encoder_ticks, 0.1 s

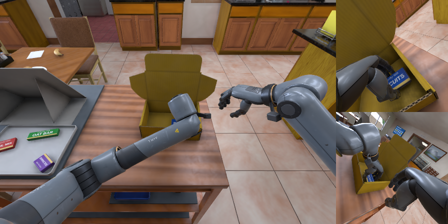R joints 8 56 0 130 68 -65 0, 532 -222 1009, 19 17 -97, 74 62 26, 29, tips 16 24 124, 26 70 124, 6 70 125, -15 70 121. L joints 42 12 -53 92 10 -85 62, 584 -68 878, 0 -1 -100, -100 6 0, 44, tips 15 -14 123, 26 -73 125, 6 -74 124, -15 -74 121. Torso joints 640. Base. Head 0 45. Camera 132 0 1398, 71 0 -71, 0 -100 0
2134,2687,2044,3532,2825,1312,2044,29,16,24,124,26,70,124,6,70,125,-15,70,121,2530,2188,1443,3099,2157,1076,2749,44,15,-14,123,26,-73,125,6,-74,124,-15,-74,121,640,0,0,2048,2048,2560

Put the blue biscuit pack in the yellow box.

2134,2687,2044,3532,2825,1312,2044,29,16,24,124,26,70,124,6,70,125,-14,70,121,2529,2188,1443,3101,2157,1075,2749,29,16,-21,123,26,-70,124,6,-73,124,-15,-72,121,640,0,0,2048,2048,2560
